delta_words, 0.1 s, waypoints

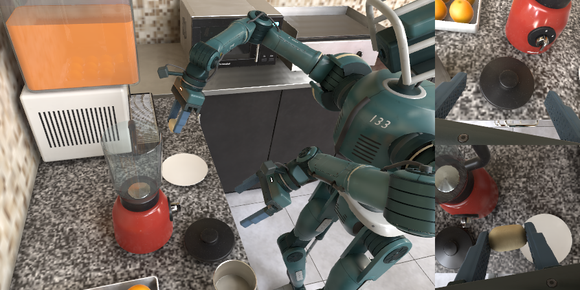R -91 551 764, -37 91 -18, -41 2 91, 43. L 103 646 554, -71 70 -5, -7 -1 100, 100. Camera 832, 4 63 77, 100 -6 0

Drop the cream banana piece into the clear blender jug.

R left 9 up 46 near 25 tipnear 1 ccw 2 tipleft 3 close 10 L right 0 cw 1
